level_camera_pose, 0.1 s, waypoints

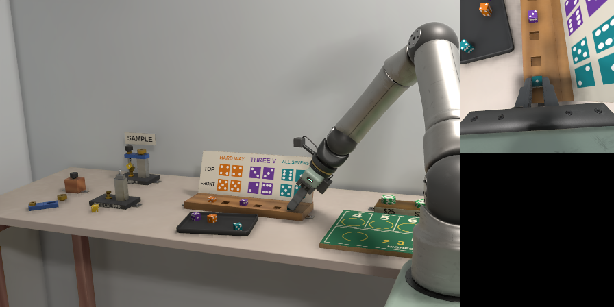R 145 535 1588, -54 81 24, 41 0 91, 17. Base. Camera 1374, -1 24 97, 100 5 0
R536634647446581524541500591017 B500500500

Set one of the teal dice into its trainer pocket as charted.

R536634647447581525541499591000 B501500500
